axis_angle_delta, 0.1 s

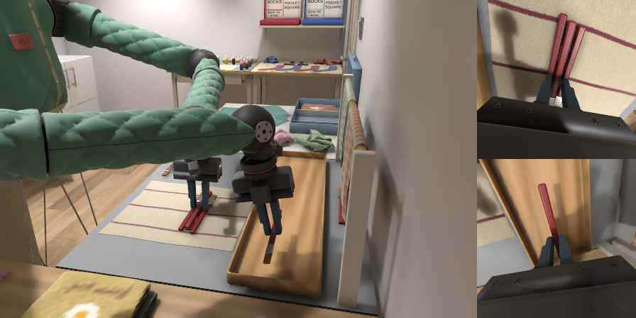R 863 -405 78, 21 -2 -98, 97 -10 21, 12. L 674 -228 26, 0 -1 -100, -100 10 0, 20. Base. Camera 875 -1063 494, -11 92 -38, 99 12 -1

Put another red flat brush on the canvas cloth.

right position: 0.0 -0.1 -0.1; gripper: 0.9
left position: 0.1 0.2 1.1; gripper: 2.6
